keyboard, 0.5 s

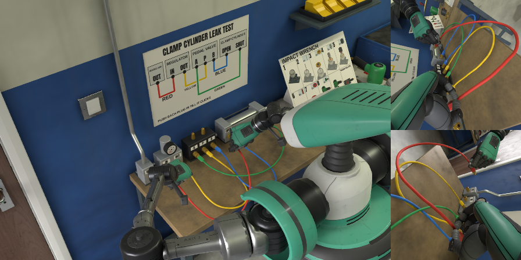R 96 1028 1168, -22 88 42, -89 0 -46, 0, tips 18 39 107, 19 54 109, 7 45 63, -10 43 56, -22 42 51. L -129 1027 995, -32 88 35, -75 -1 -66, 0, tips 18 -39 107, 19 -53 108, 6 -45 63, -10 -43 55, -22 -42 50. Base. Camera 1139, -4 62 78, 100 6 0

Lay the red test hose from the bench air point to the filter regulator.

R> a59 f22 w15 L> a31 f22 w38 e4 thumb -1 2 3 index -1 -2 2
